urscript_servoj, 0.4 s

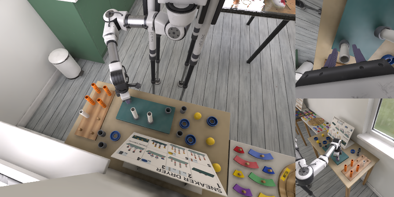R joints 104 85 -101 127 -101 84 -95, 529 -240 70, 0 0 -100, 87 50 0, 47. Torso joints 670. Base. Camera 853 -4 815, -41 -13 -90, -19 98 -6
servoj([1.8101, 1.4870, -1.7564, 2.2220, -1.7552, 1.4740, -1.6655])
rq_move(146)
set_torso([0.670])
set_base([0.000, 0.000, 0.0000])

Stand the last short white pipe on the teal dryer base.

servoj([1.8113, 1.5218, -1.6615, 2.2261, -1.6689, 1.5279, -1.6621])
set_base([0.000, 0.000, -0.0001])
